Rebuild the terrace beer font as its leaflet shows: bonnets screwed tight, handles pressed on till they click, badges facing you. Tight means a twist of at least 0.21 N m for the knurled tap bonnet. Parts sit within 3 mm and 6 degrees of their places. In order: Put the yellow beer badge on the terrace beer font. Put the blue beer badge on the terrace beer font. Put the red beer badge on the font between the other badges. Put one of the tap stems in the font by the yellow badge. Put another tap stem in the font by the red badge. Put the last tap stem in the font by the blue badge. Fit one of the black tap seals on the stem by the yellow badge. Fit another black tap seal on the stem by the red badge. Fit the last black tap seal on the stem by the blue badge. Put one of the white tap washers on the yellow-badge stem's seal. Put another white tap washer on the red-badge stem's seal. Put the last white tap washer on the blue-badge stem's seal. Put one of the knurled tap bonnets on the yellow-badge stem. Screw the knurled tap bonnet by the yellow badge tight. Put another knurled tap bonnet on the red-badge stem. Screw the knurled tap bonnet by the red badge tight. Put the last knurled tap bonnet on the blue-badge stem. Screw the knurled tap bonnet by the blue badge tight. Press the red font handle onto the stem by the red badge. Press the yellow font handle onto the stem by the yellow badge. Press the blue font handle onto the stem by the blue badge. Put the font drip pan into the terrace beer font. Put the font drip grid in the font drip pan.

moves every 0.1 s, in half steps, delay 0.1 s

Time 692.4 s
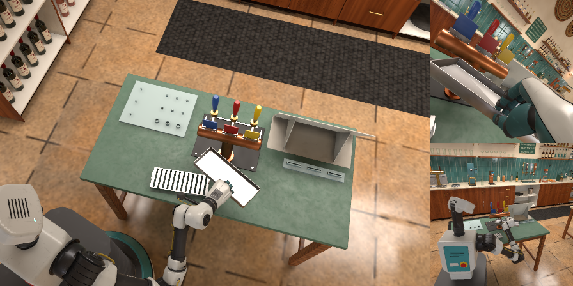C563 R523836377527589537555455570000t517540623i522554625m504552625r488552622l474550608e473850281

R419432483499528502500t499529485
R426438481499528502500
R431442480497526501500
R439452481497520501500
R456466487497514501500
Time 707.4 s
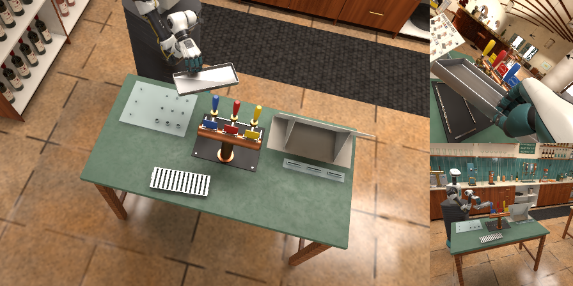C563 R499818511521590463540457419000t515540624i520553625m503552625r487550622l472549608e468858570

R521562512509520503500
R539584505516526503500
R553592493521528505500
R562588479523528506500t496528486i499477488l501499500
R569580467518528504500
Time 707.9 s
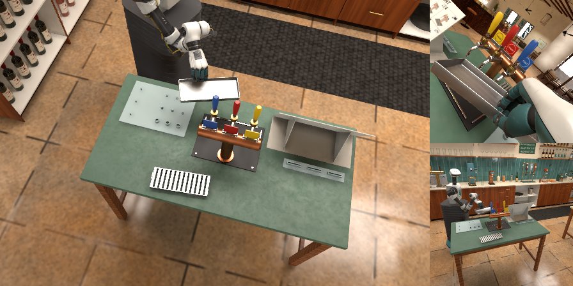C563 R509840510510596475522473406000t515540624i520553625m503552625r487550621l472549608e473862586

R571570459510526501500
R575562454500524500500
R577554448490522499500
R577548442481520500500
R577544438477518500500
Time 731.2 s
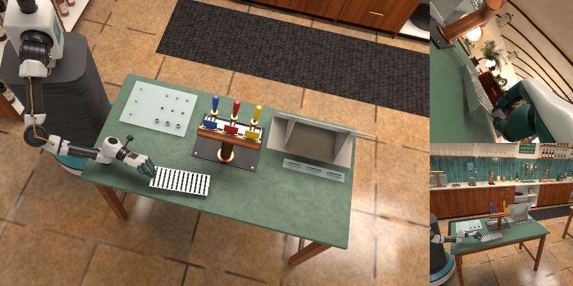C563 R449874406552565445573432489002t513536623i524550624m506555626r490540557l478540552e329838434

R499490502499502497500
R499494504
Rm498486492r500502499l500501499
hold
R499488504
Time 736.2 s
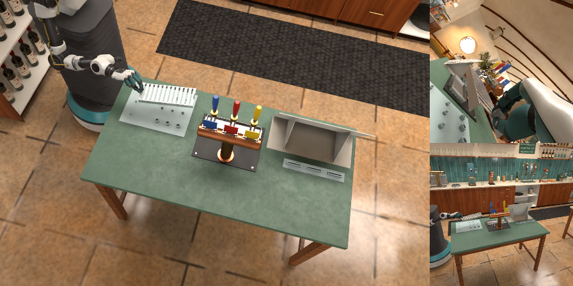C563 R429851506559559445566425491002t515536624i523550624m507554625r490543556l478542551e320872568

B501507494
B503505495
B507510490
B513517482
B519525475
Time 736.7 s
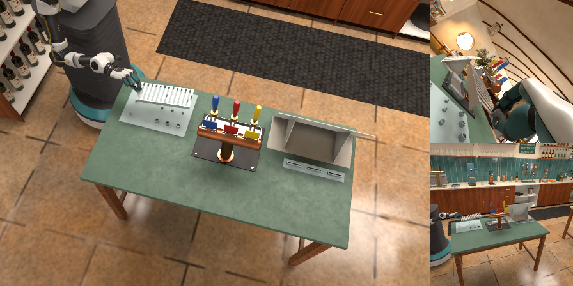C563 R428851506557559443565425488002t515536624i523551625m507554625r490543556l478542551e322872573

B524532468
B528538462
B533543455
B537547451
B539550448
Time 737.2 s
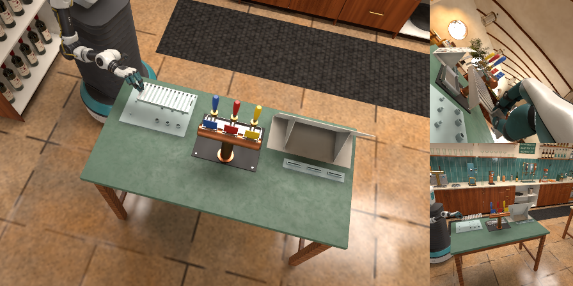C563 R431851506549559436563425479002t515536624i523551625m507554625r490543556l478542551e336872587

B541553445
B544555442
B545557441
B545557441
B543555442
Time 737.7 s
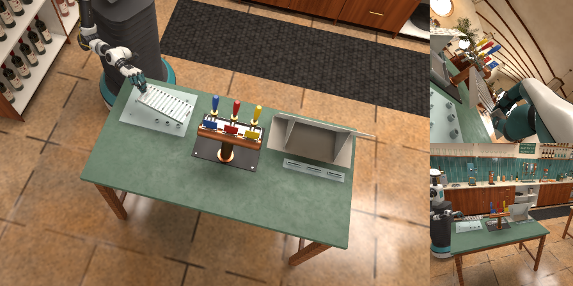C563 R435851503534559427558425467002t515536624i523551625m507554625r490543556l478542551e359872602

B543554443
B540551446
B537547451
B533543455
B529538461
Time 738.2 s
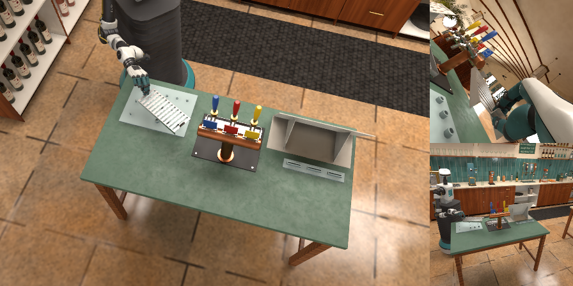C563 R437851500519559422550425456002t515536624i523552625m507554625r490543556l478542551e381872612

B524532467
B519526473
B514520480
B509512488
hold
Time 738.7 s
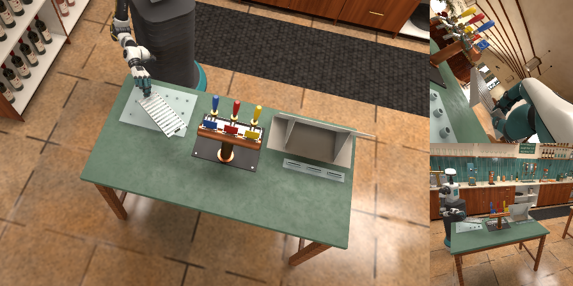C563 R439851499511559420545425451002t515536624i523552625m507553625r490543556l478542551e392872615

Rt504518494i499495498m498486491
hold
hold
hold
hold
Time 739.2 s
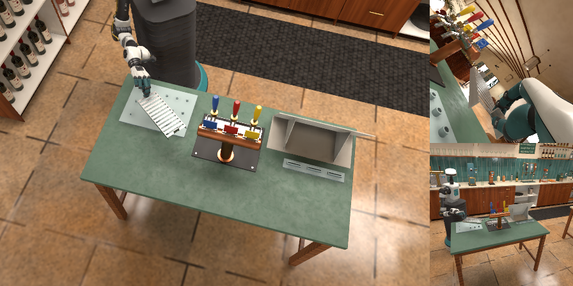C563 R438851498511559420545425451002t516536624i523552625m509553625r490543556l478542551e393872615

hold
hold
hold
R509498511498490499500t503518493i500495498m496485490
R521500520498478499500
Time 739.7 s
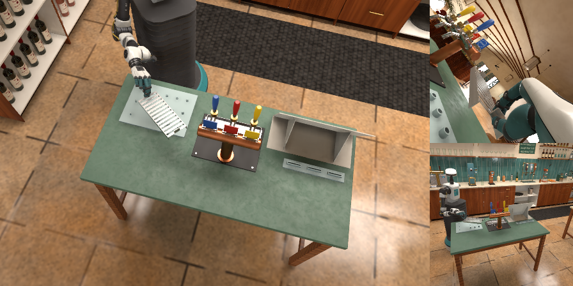C563 R438851498511559420545425451002t516536624i523552625m509553625r490543556l478542551e392872616

R528502529497468501500
R531504532497464501500m500487492
R533506533497460501500
R536506529498460499500t503518493m501489493
R540506526498460499500m504490494
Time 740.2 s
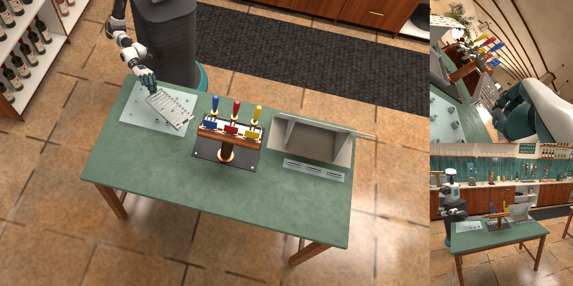C563 R447853506534559426559426468001t515536624i524552625m501551624r490543556l478542551e381868615

R543506523498460499500
R551506518497460501500
R558508509497462501500t500517494m498488493
R572508495498464499500
R583508480498468499500i498494498m498484491
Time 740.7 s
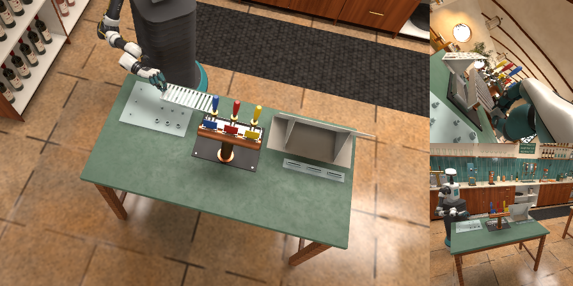C563 R460857510556558441567426490002t514537623i524552625m504555626r490543556l478542551e380864605

R592510466496474499500
R602514457496478501500t505518494m504487492
R604514449496480501500
R601514446497484501500
R594512443497494501500t503518493i498493497
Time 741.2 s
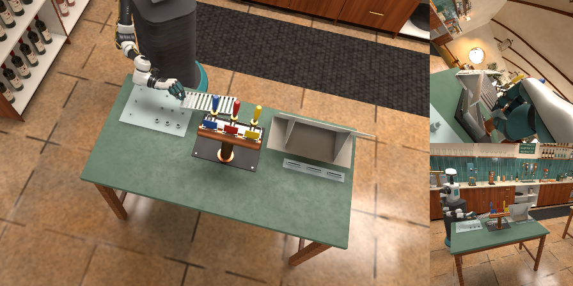C563 R486861499567557452568427507001t514536624i524553625m501552625r490543556l478542551e410863589

R587510443496504501500
R576504446496514501500
R567500447497520501500
R556498447497524501500
R562490449496524499500t504524492i499496498m503496498
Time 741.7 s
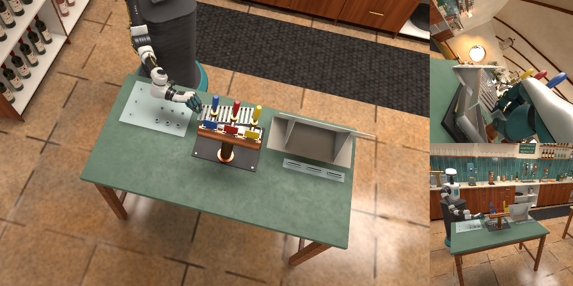C563 R502866484560558445570429502004t513528625i522547623m503547622r490543556l478542551e428855581

R559494465497516497500t505529492i500499499m502502501
R532512481499510502500t503513496i500499500m502503503l501500501
R504512495501506503500t502511496i499496499m501499500r499500501
Rt500499502i500502502m501503504r500497510l501497509
Rt500500502
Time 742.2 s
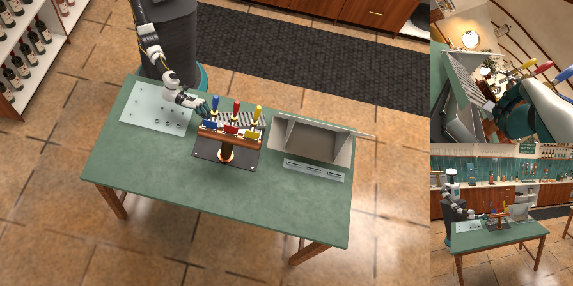C563 R511866477554557438570429495000t515541622i523549624m506547622r490543557l479542551e436850579

hold
Rt500504500
Rt501508497i499496498m500497498r500501500l500500499
R498494506t501509497i499495499m500496498r500501499
R491490514502498505500t500502498i500500499m500501499l500500499
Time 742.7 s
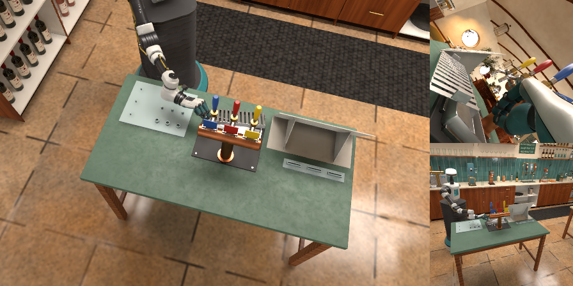C563 R510866477554557438570429495000t515542624i523550625m506550625r490540566l479539559e435851579

R482484528504498512500t500493500i501511501m500509500r499500500l500500501
R475474548506496519500t500489501i500508499m501513501r500500501
R470468562507496523500t500490501i501512500m500512501
R470466562506498525500
R477472554504500525500i500505500
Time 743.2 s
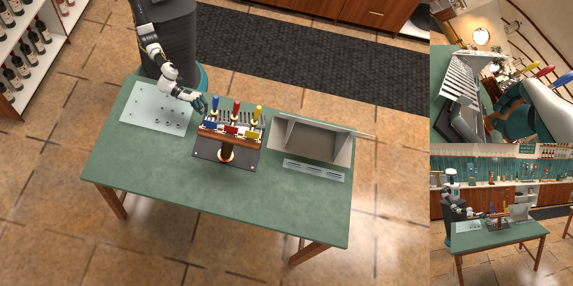C563 R504862487546567442580440494014t515532625i524560626m507562625r490541566l479539560e435858588

R485480537502502518500
R493486521501502509500
R497492509501500504500
hold
hold
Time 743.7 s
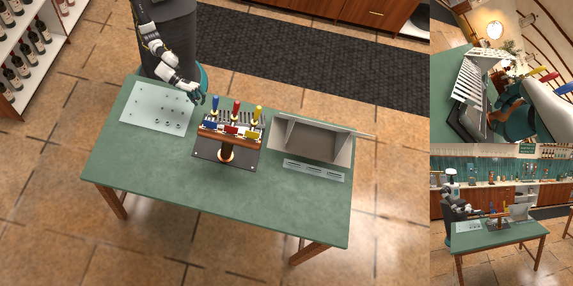C563 R501859494538573443586449492018t515531624i524563625m506564625r490541566l479539560e436860592

hold
B501501503
B506505514
B512511530
B517515542
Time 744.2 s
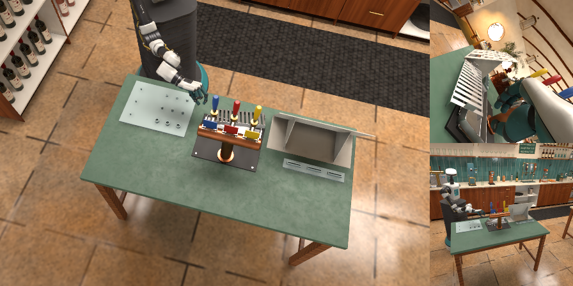C563 R510858495541573445586449496018t515531624i524564625m506564625r490541566l479539560e443859590

B516515541
B512510529
hold
hold
hold
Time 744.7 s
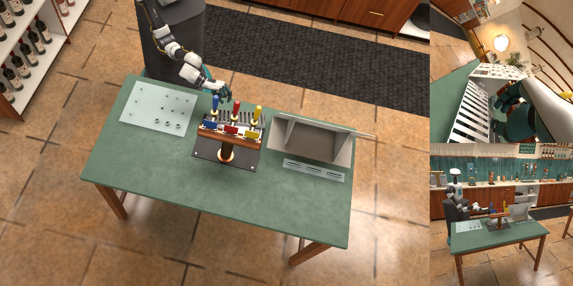C563 R531859498545573449586449503018t515531624i524564625m506564625r490541566l479539560e454860588

hold
hold
hold
hold
hold
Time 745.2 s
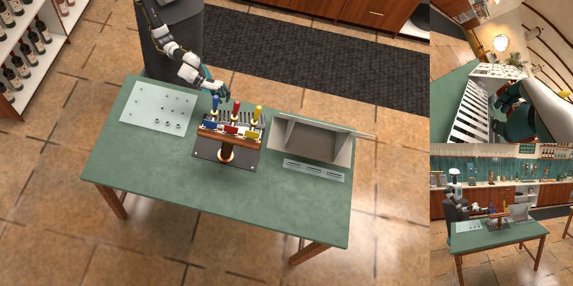C563 R531859498545573449586449503018t515531624i524564625m506564625r490541566l479539560e455860587

hold
hold
R491496495501500504500
R477498486501498511500
R462502476502498520500
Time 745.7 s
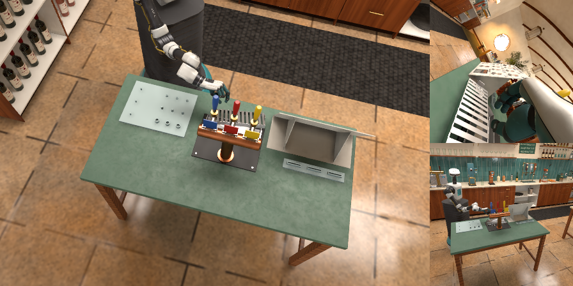C563 R528859497543575449588452504018t515531624i524564625m506564625r490541566l479539560e453859585

R453512471504498527500
R460522474505498529500
R472534482503498528500
R487532494502500518500
R497522501
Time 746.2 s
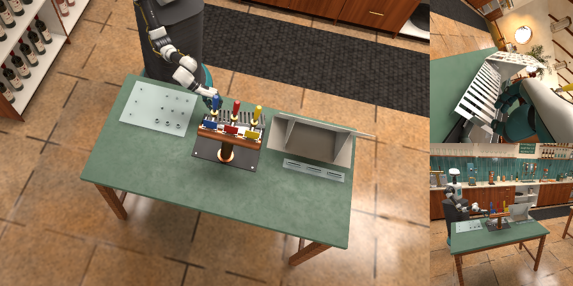C563 R519866491526584452596472504018t515531624i524564625m506564625r490541566l479539560e452855579

R501510503499500502500
hold
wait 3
R501498504
R501502504
R501506503
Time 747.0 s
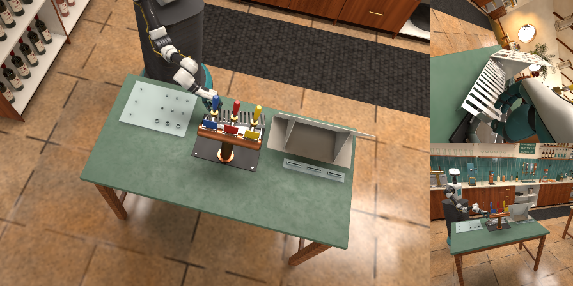C563 R519868491525584452596473504018t515531624i524564625m506564625r490541566l479539560e452856579

R501508503
R499510502
R499510504
R499508504
R501508503
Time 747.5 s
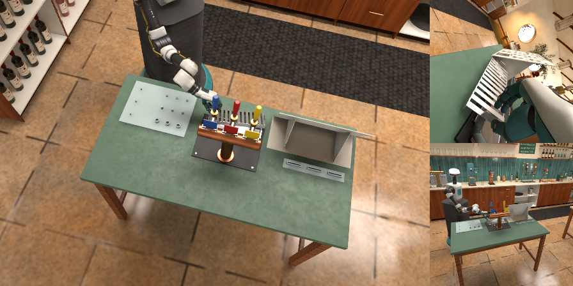C563 R519871491525584452596473504018t515531624i524564625m506564625r490541566l479539560e451856580

R501508503
R501508503
R501508503
R501508503
hold
